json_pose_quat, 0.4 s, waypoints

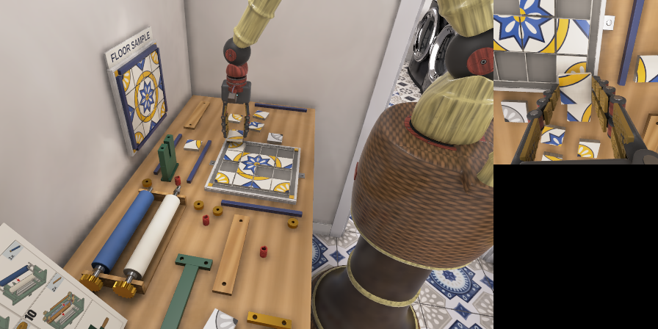R 622 -70 69, 1 0 -100, 97 26 0, 54. Base. Camera 283 793 646, 25 -75 -62, -94 -34 3
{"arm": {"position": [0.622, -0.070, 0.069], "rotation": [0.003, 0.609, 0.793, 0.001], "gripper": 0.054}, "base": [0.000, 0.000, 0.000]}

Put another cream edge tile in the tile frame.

{"arm": {"position": [0.555, -0.054, 0.061], "rotation": [-0.002, 0.645, 0.764, -0.002], "gripper": 0.045}}
